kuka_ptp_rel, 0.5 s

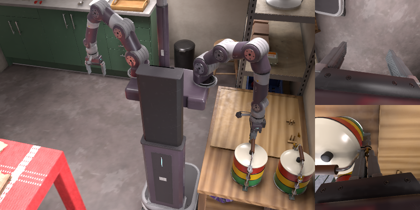R joints 120 42 13 117 -3 7 -35, -105 -475 202, -1 -1 -100, 99 14 -1, 10. L joints 72 26 24 105 0 24 -72, 172 528 267, 0 0 -100, 0 100 0, 94. Torso joints 883. Base. Camera -1248 -347 1396, 71 24 -67, 27 -96 -5

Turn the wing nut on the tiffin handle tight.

R: PTP_REL {A1 0.15, A2 -0.08, A3 1.65, A4 -1.45, A5 1.54, A6 0.15, A7 46.77}
